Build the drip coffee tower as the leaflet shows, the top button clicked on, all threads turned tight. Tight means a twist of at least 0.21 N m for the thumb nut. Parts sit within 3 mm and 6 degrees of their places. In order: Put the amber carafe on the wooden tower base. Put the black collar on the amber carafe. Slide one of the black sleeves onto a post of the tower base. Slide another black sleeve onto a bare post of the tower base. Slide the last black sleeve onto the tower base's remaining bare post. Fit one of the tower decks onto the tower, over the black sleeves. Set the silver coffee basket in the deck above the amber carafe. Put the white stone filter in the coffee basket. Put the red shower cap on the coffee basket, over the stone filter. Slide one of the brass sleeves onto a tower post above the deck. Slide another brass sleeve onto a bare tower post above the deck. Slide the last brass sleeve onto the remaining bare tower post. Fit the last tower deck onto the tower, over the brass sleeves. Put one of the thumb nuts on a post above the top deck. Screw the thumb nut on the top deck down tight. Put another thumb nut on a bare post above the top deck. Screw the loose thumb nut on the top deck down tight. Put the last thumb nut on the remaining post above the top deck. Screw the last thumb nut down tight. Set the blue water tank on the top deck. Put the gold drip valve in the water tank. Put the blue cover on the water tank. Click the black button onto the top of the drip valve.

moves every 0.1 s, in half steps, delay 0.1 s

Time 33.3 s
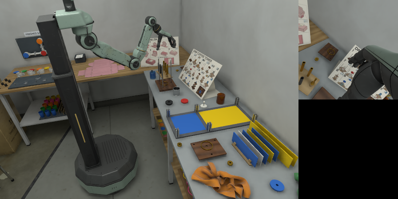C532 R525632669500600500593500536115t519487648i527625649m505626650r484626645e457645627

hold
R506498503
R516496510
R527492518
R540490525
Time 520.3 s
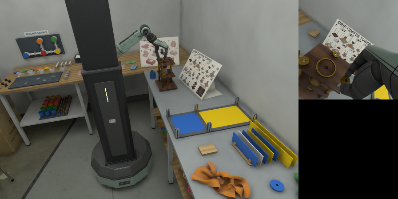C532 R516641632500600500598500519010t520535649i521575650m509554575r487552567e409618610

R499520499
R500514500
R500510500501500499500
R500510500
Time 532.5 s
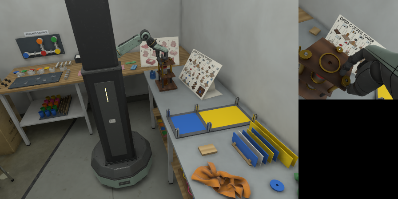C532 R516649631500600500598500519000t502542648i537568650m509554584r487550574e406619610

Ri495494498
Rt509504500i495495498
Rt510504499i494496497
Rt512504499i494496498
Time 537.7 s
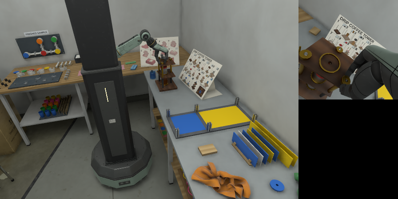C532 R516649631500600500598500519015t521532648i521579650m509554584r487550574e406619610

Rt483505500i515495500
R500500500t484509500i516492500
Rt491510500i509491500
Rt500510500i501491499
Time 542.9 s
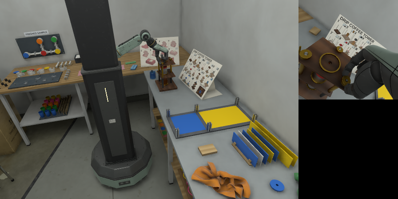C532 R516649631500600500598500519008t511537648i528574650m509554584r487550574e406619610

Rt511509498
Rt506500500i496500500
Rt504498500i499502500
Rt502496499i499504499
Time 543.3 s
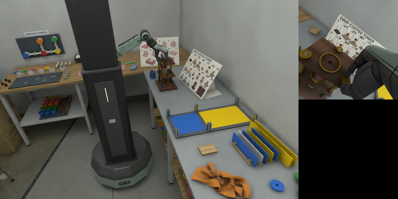C532 R516649631500600500598500519012t520534649i521576651m509554584r487550574e406618610

Rt499497499i502503499
Rt491499500i508501500
Rt484504500i514496500
Rt483509500i516492500
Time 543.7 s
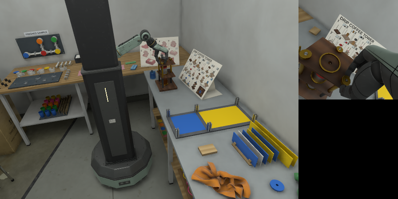C532 R516649631500600500598500519016t515531648i526579650m509554584r487550574e406619610

Rt489510500i510491500
Rt498510500i502492500
Rt505510499i495491498
Rt508509499i494491497
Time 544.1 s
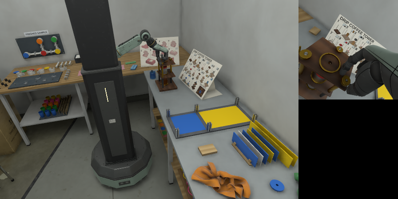C532 R516649631500600500598500519000t502542648i538569650m509554584r487550574e406619610

Rt508505500i495494498
Rt509504500
Rt510504499i495495498
Rt511504499i494496498
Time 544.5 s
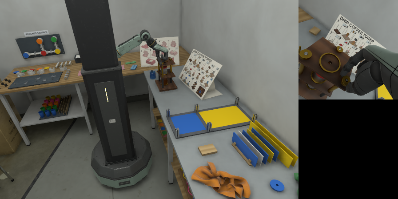C532 R516649631500600500598500519001t505542648i535569650m509554584r487550574e406619610

Rt512504498i493496497
Rt513505498i492495497
Rt513507498i493494498
Rt511508498i494492498
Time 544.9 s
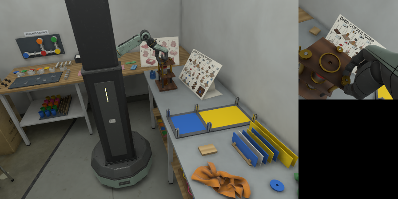C532 R516649631500600500598500519009t512536648i526574650m509554584r487550574e406619610

Rt509509498i497492498
Rt505499499i498501499
Rt503496499i499504499
Rt500496500
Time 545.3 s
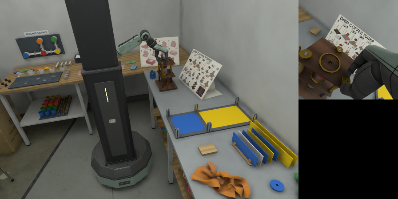C532 R516649631500600500598500519012t520534648i521577650m509554584r487550574e406619610

Rt494498500i505502500
Rt487502500i512498500
Rt483508500i516493500
Rt485509500i513492500
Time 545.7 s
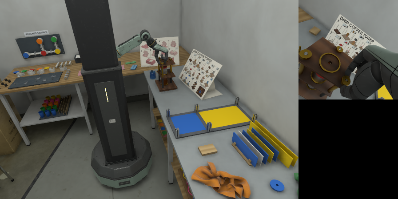C532 R516649631500600500598500519014t512532648i529578650m509554584r487550574e406619610

Rt494510500i506492500
Rt503510499i498491499
Rt508510499i494490498
Rt509506500
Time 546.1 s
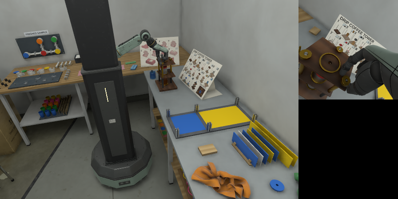C532 R516649631500600500598500519000t503543648i537568650m509554584r487550574e406619610

Rt508505500i495494498
Rt509504500i495495498
Rt510504499i494496498
Rt512504498i493496497
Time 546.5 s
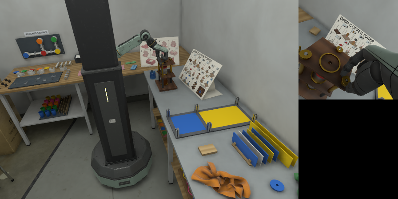C532 R516649631500600500598500519002t505541649i534570651m509554584r487550574e406619610

Rt513505498i493495497
Rt513506498i493494497
Rt513508498i494493498
Ri496492498
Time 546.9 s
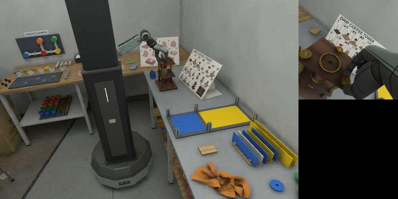C532 R516649631500600500598500519009t514536649i525575650m509554584r487550574e406619610

Rt506500500i497500500
Rt503498499i498503499
Rt502496499i499504499
Rt497497499i502503499
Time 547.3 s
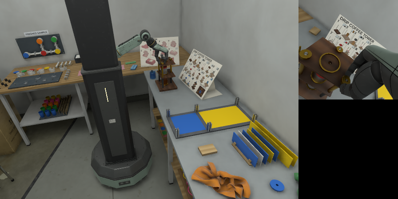C532 R516649631500600500598500519013t521533648i521578650m509554584r487550574e406619610

Rt489500500i509500500
Rt483505500i515495500
Rt483509500i515491500
Rt491509500i509491500
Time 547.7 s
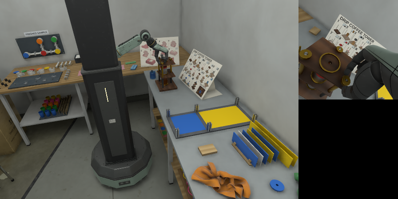C532 R516649631500600500598500519012t507534648i533577650m509554584r487550574e406619610

Rt500510500i501491500
Rt507510499i496491498
Rt508509499i494491498
Rt508505500i495494498
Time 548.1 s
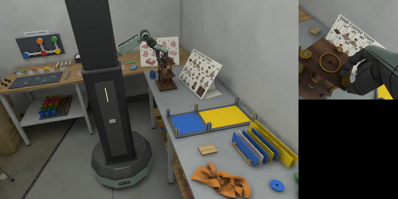C532 R516649631500600500598500519000t503543648i537568650m509554584r487550574e406619610

Rt509504500i495495498
Rt510504499i494495497
Rt511504499i493496498
Rt513504498i493496497
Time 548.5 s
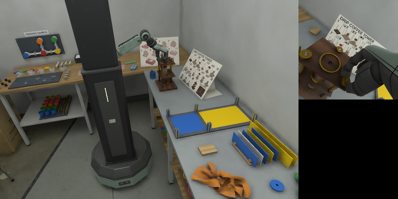C532 R516649631500600500598500519003t506540648i533571650m509554584r487550574e406619610

Rt514506498i493495497
Rt513507498i493493498
Rt511508498i495492498
hold
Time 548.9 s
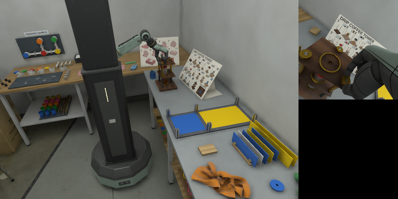C532 R516649631500600500598500519010t516535649i523575651m509554584r487550574e406619610

Rt503499499i498502499
Rt502496499i499504499
Rt500496500i500504500
Rt493498500i506502500
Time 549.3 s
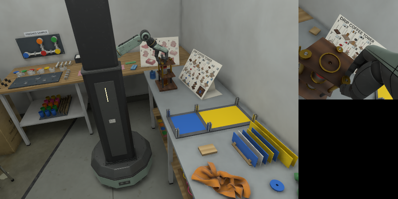C532 R516649631500600500598500519014t520533648i521578650m509554584r487550574e406619610

R500500500t486503500i513497500
Rt483508500i516493500
Rt488510500i512491500
Rt496510500i504491500
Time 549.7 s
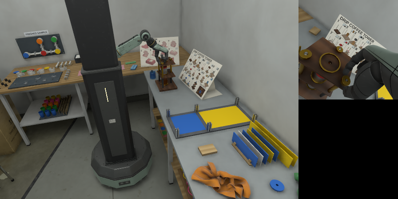C532 R516649631500600500598500519009t505536648i536575650m509554584r487550574e406619610

Rt504510499i497491498
Rt508509499i494490498
Rt508506500i495494498
Rt508505500i495494498
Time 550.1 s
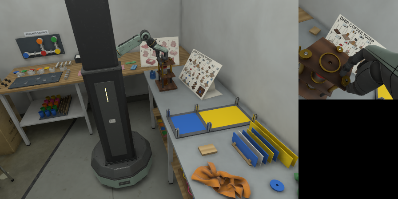C532 R516649631500600500598500519000t504542648i536568650m509554584r487550574e406619610

Rt509504499i495495497
Rt511504499i494496498
Rt512504498i493496497
Rt513505498i492495497
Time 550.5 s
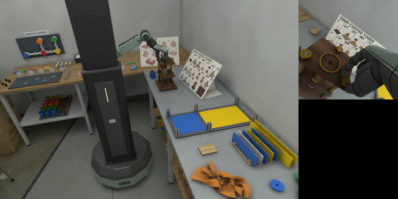C532 R516649631500600500598500519004t507539648i532571650m509554584r487550574e406619610

Rt513507498i493494498
Rt512508498i494493498
Rt510509498
Rt505500500i497501500
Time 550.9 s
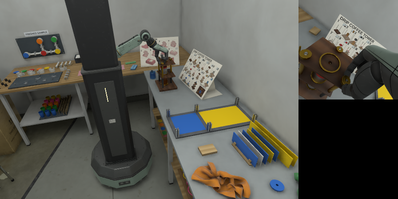C532 R516649631500600500598500519010t517535649i522576651m509554584r487550574e406619610

Rt503497499i499503499
Rt501496499i499504499
Rt496498500i504503500
Rt488501500i511500500
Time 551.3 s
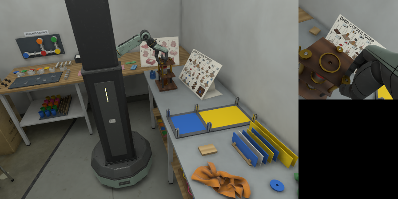C532 R516649631500600500598500519015t521532648i521579650m509554584r487550574e406619610

Rt483506500i516494500
Rt484509500i514491500
Rt492509500i507491500
Rt501510500i499491499
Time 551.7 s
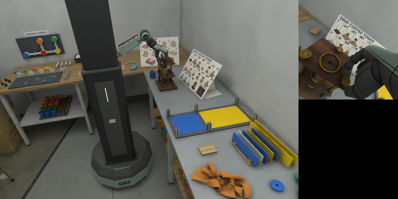C532 R516649631500600500598500519007t502538649i538573650m509554584r487550574e406619610

Rt507510499i494490498
Rt509506499
Ri495494498
Rt509505500i495495498
